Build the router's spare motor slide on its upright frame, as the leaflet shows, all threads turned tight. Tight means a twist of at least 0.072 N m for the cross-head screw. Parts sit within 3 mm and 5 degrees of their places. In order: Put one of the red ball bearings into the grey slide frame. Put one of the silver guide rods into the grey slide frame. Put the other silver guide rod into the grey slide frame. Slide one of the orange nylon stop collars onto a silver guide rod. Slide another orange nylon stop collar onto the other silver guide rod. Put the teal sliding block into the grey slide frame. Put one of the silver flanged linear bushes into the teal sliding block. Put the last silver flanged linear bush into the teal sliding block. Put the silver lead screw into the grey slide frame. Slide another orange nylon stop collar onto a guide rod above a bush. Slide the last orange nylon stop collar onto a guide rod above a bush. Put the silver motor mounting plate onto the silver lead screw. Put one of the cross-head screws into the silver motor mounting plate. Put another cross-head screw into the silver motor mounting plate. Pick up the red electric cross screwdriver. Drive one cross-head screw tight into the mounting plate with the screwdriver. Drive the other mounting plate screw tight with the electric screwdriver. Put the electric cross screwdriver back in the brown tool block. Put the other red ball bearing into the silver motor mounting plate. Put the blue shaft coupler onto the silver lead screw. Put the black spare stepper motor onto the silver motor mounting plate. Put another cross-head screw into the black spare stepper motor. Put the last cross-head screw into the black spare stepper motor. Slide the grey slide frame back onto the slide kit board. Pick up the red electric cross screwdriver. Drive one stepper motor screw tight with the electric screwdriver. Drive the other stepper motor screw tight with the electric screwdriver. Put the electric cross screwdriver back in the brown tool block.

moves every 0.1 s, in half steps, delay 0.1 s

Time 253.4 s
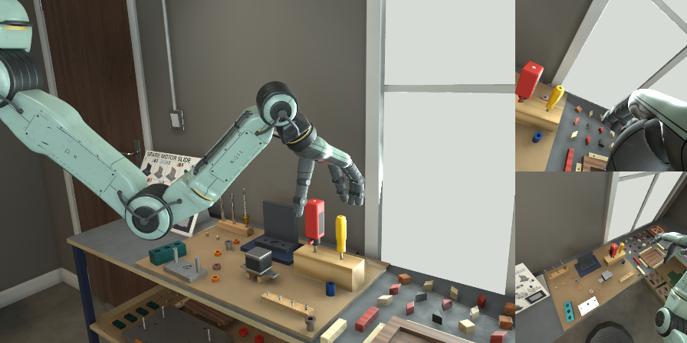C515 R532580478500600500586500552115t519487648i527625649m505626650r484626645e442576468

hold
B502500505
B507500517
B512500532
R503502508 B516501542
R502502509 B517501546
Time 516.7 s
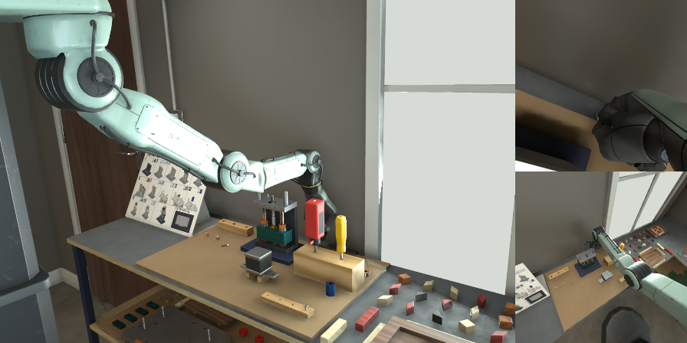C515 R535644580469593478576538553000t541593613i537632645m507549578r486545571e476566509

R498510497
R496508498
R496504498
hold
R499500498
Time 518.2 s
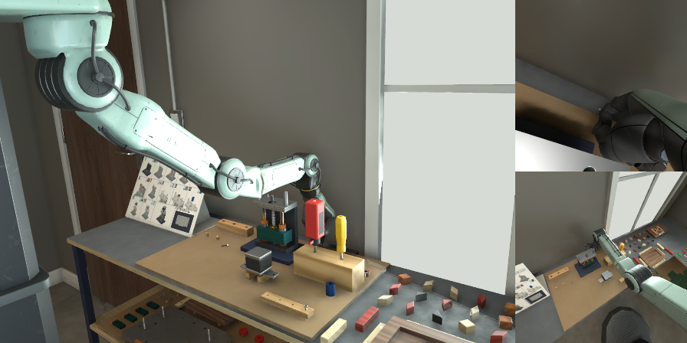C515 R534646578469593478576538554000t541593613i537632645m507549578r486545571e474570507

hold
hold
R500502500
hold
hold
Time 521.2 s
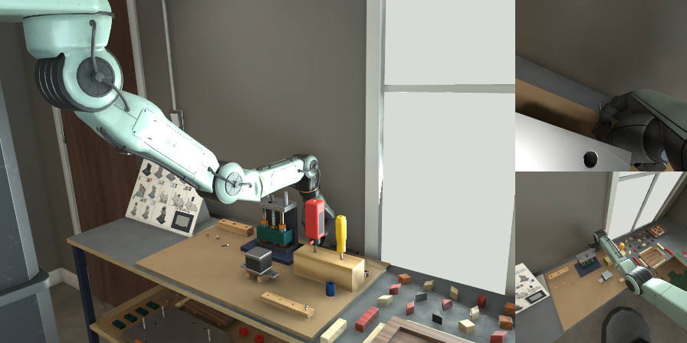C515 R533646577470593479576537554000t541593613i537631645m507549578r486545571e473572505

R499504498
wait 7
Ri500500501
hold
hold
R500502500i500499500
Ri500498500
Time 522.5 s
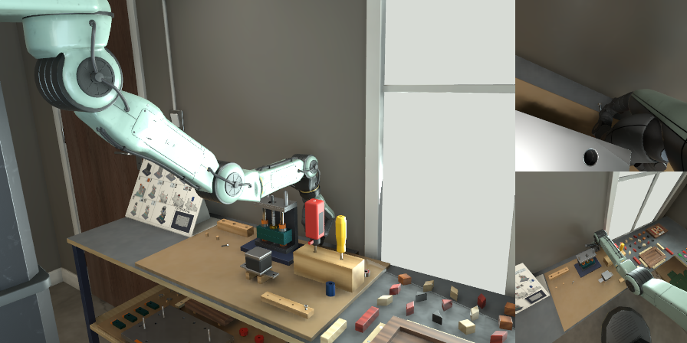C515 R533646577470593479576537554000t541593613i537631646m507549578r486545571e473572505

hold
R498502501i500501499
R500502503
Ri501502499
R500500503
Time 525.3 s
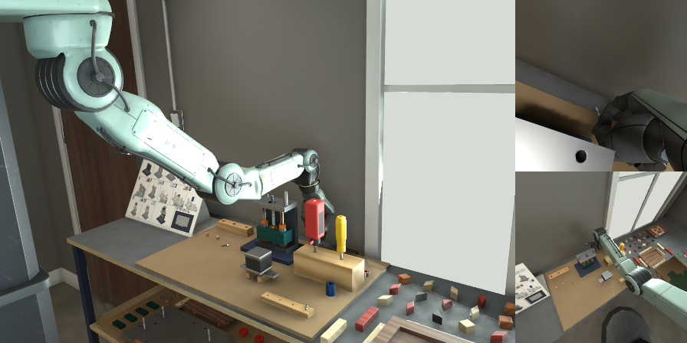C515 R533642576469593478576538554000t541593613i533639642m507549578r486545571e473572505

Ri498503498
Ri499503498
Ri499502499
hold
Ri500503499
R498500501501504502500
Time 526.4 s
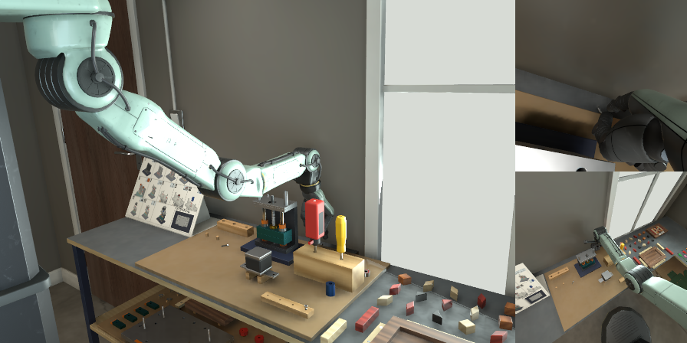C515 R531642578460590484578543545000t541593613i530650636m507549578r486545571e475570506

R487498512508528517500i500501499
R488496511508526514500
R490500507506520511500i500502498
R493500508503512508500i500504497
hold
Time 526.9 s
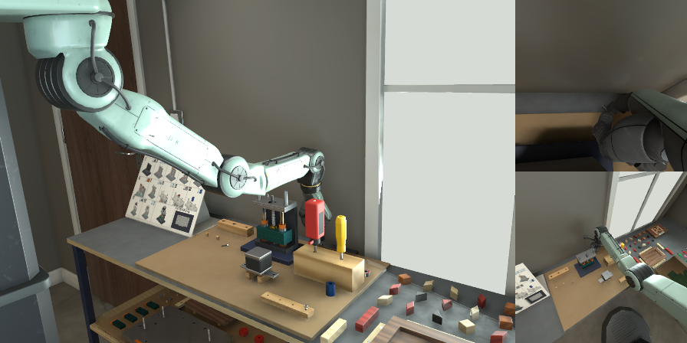C515 R527641583445584502581552528000t541593613i530648638m507549578r486545571e476568506

hold
hold
R500504500
R501508502
R504508502
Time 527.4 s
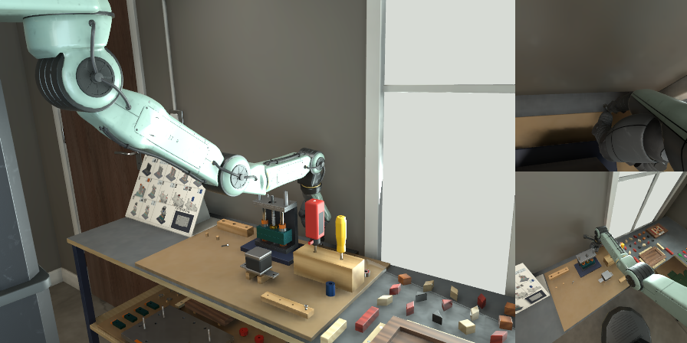C515 R527641583444583503580553527000t541593613i530650637m507549578r486545571e477568507

R503508500
R500506500
R499504498
R499502498
R499502498
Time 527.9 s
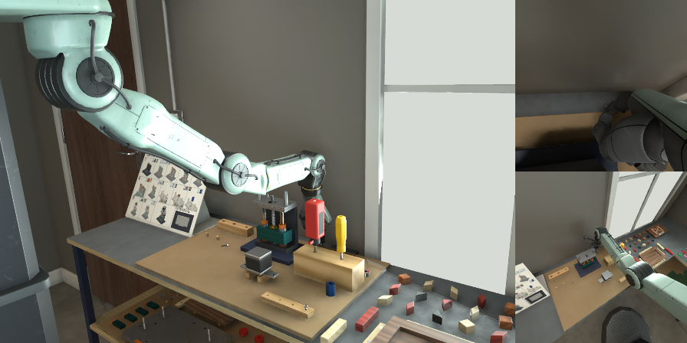C515 R527643583444583503580553527000t541593613i530650637m507549578r486545571e477567507

hold
R499500498
R498500497
R498500497
R498500497
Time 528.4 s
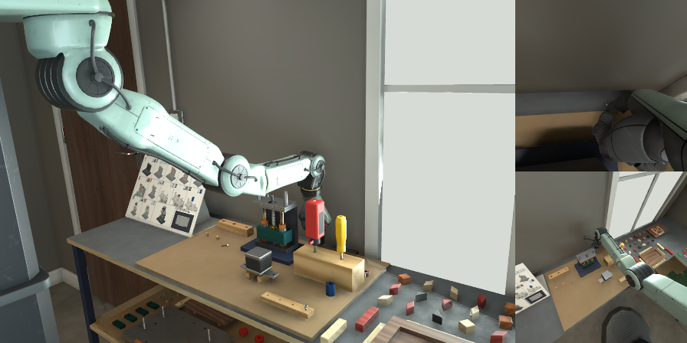C515 R526643583444583503580553527000t541593613i530650637m507549578r486545571e477568506

R498500497i501505497
Ri501504497
R499500498i501504497
Ri500499501
Ri500497502
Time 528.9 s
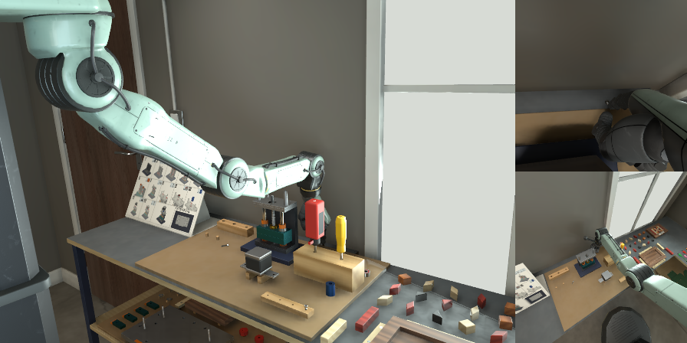C515 R526643582444583503580553527000t541593613i531655633m507549578r486545571e476569506

hold
Ri499498501
hold
hold
R500498500
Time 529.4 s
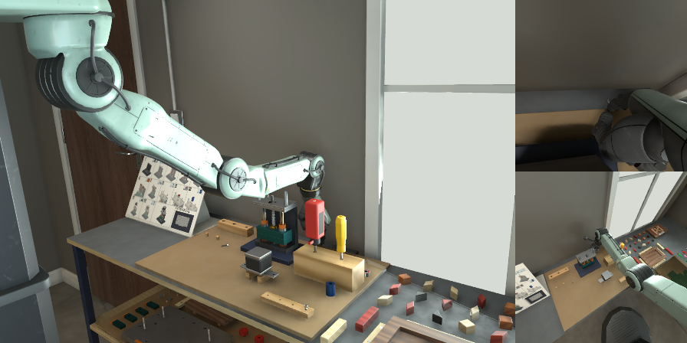C515 R526643582444583503580553527000t541593613i530651636m507549578r486545571e476569506

hold
hold
hold
hold
hold
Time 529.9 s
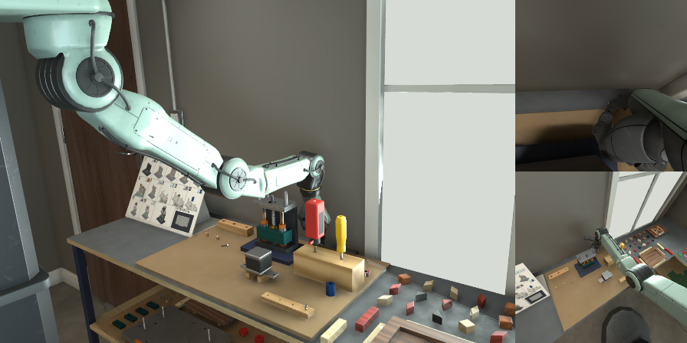C515 R526643582444583503580553527000t541593613i530651636m507549578r486545571e476569506

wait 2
R499500498
R498500497
R499500496
hold
R499500498
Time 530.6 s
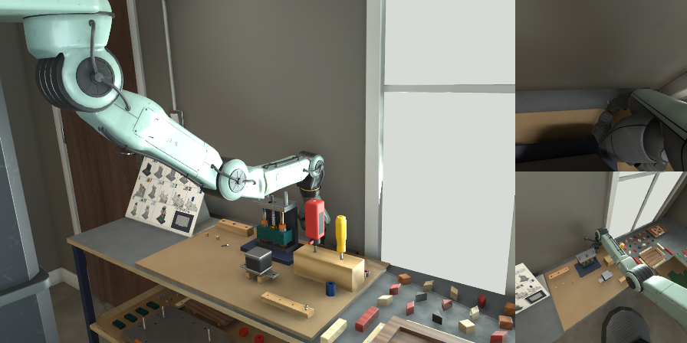C515 R526643582445583503581553527000t541593613i530651636m507549578r486545571e476570505

hold
hold
hold
hold
hold
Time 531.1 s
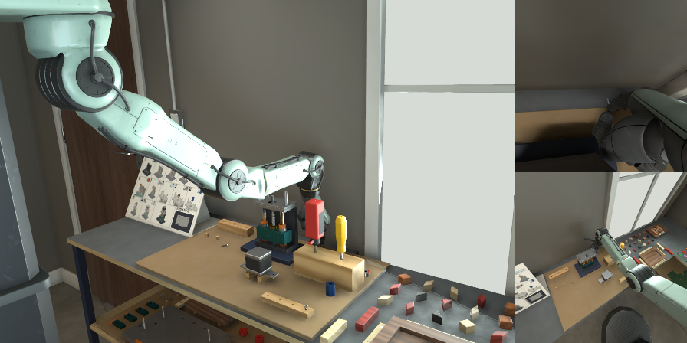C515 R526643581444583503580553527000t541593613i530651636m507549578r486545571e475570505

hold
hold
R500502503
hold
R500502500
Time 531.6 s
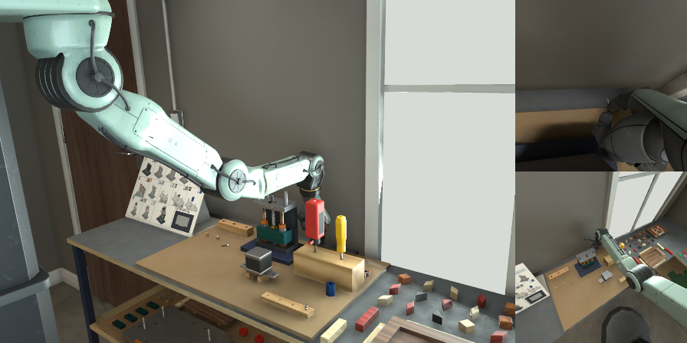C515 R526643582444583503580553527000t541593613i530651636m507549578r486545571e476570505

R499502498
Ri501499501
R498500497i501497502
Ri501496503
R498502497i500496503
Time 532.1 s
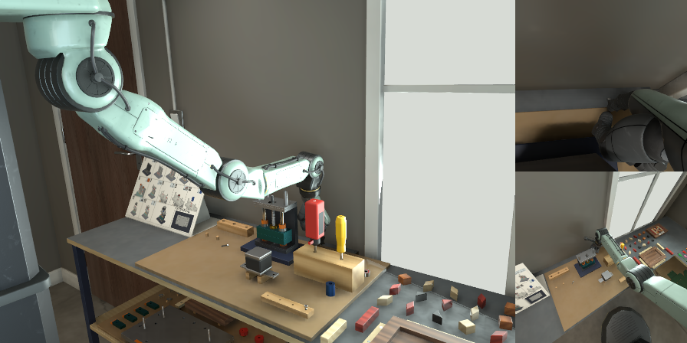C515 R525643581445583503581553527000t541593613i531649637m507549578r486545571e475571505

Ri499498502
Ri498501499
R500500500i497505497
Ri497505497
Ri498505497
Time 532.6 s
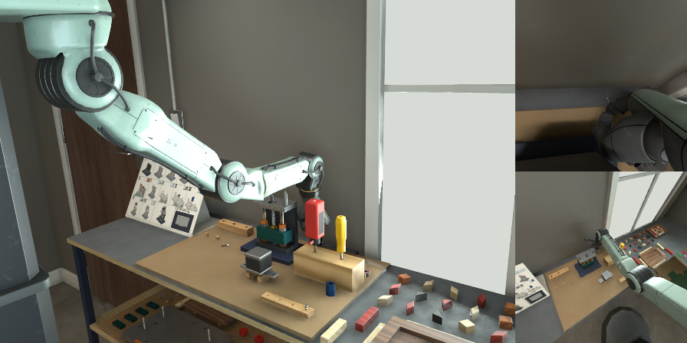C515 R525644581445583503581553527000t541593613i530647639m507549578r486545571e475571505

Ri501504497
Ri503504497
Ri505504497
R501500502i506501499
R501498502i503497502
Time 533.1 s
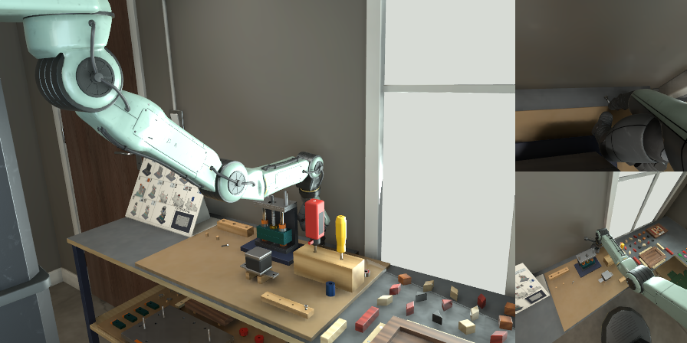C515 R525644581444583503581553527000t541593613i532655633m507549578r486545571e475571505

R500496503i499497502
R500498503i496498502
R502500503
R502500503
R502498503
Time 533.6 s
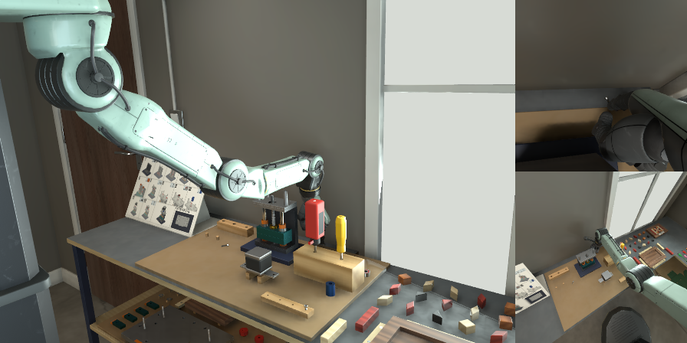C515 R526643582444583503580553527000t541593613i531652635m507549578r486545571e476570505

R501498504
R501498504
R501498502
R501496502
R501492502
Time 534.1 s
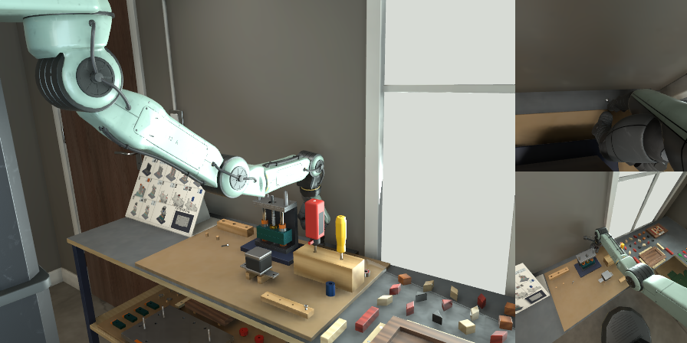C515 R526643583444583503580553527000t541593613i531651636m507549578r486545571e476569506

R501488502
R500486500
R500486500
R500492500
hold
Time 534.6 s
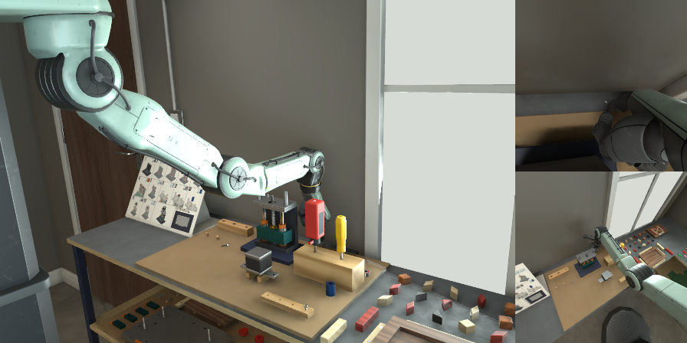C515 R526640583445583503581553527000t541593613i531651636m507549578r486545571e476569506

hold
hold
R500498500e500508500
Re499518498
Re499526498
Re500530500
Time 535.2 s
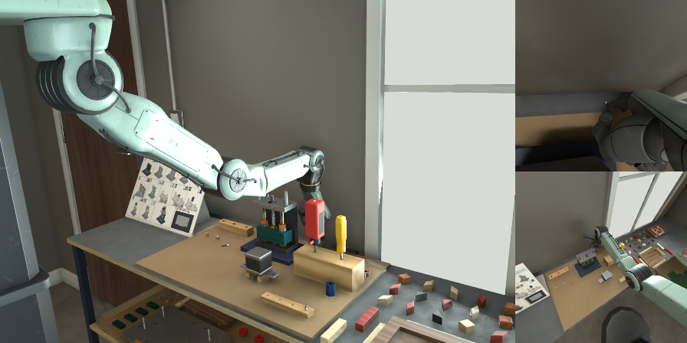C515 R526639583444583503581553527000t541593613i531651636m507549578r486545571e476571506

Re500530500
R500500500e500524500
Re503516500
hold
hold
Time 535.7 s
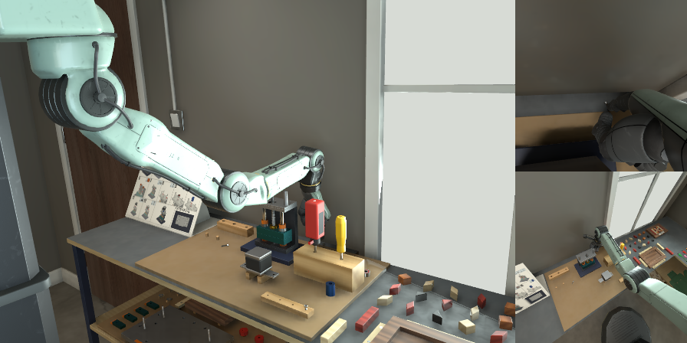C515 R526640583445583503581553527000t541593613i531651636m507549578r486545571e476578506

hold
hold
R501506502
R502510503
R505512504
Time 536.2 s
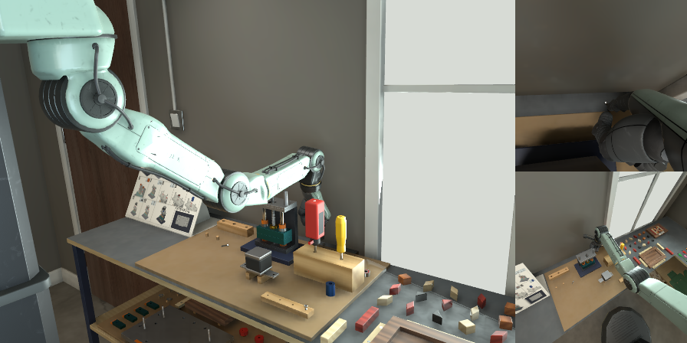C515 R526640583444583503580553527000t541593613i531651636m507549578r486545571e476578506

R505512504
R504512502
R502512503
R504510505
R502510503
